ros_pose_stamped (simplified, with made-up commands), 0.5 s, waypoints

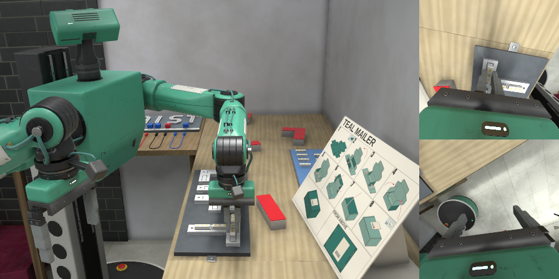R 405 -563 222, 0 0 -100, 0 -100 0, 110. L 582 -198 52, 0 0 -100, -96 -29 0, 11. Base. Camera 862 -1034 606, -35 87 -34, 93 35 -4
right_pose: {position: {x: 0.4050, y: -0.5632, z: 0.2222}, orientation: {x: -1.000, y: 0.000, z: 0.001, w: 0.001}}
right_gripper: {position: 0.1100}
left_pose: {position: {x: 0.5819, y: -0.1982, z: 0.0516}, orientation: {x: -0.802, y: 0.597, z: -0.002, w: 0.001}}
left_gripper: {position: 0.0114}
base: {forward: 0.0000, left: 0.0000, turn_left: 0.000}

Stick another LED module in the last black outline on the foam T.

right_pose: {position: {x: 0.4049, y: -0.5630, z: 0.2223}, orientation: {x: -1.000, y: 0.000, z: 0.000, w: 0.000}}
left_pose: {position: {x: 0.5824, y: -0.1973, z: 0.0336}, orientation: {x: -0.802, y: 0.597, z: -0.002, w: 0.001}}
left_gripper: {position: 0.0074}
